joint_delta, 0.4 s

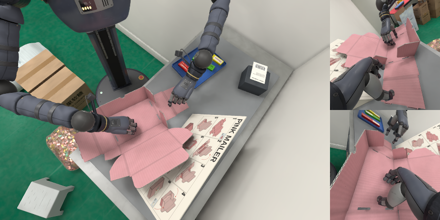R joints 42 39 -60 98 72 -58 -30, 487 -90 875, 1 0 -100, 27 96 0, 51, tips 15 16 124, 21 82 125, 4 81 125, -12 83 121, -27 85 109. L joints 50 62 -72 108 89 -35 -30, 477 178 916, 8 -15 -99, -45 88 -17, 46, tips 15 -5 123, 15 -89 123, 6 -44 74, -10 -40 66, -22 -39 59. Torso joints 768. Camera 716 -47 1617, -28 21 -94, 44 90 7

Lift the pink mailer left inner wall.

R490500498489503510485503t499497501i500499500m500500500r500500500l500500500 L481524506488528506404477t500482489i502517487m500500498r500499498l501500498
